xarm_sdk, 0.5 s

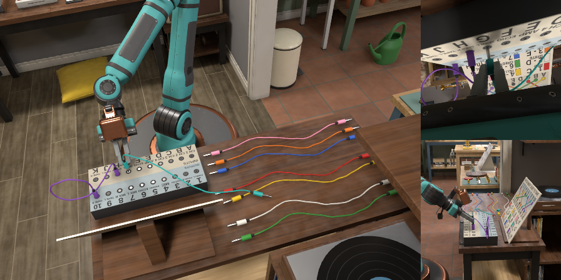R 485 -62 894, 77 26 -59, -32 95 1, 13. Camera 1148 280 1726, -67 -7 -74, -5 100 -6
arm.set_servo_cartesian([485.0, -62.2, 894.4, 179.2, 54.1, -162.2])
arm.set_gripper_position(97)

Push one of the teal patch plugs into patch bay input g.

arm.set_servo_cartesian([484.5, -62.7, 870.3, 179.6, 53.6, -162.0])
arm.set_gripper_position(3)
